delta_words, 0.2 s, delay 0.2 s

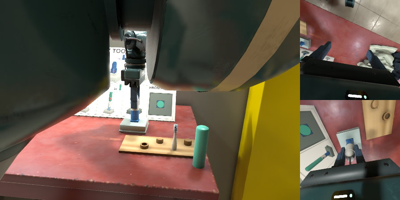R -43 209 672, 0 100 0, -13 0 -99, 27. L -394 7 473, 0 100 0, -100 0 -6, 110. Base. Camera 301, 1 28 96, 100 -3 0

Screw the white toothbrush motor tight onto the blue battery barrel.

R right 1 down 1 open 17 L right 0 B500500500
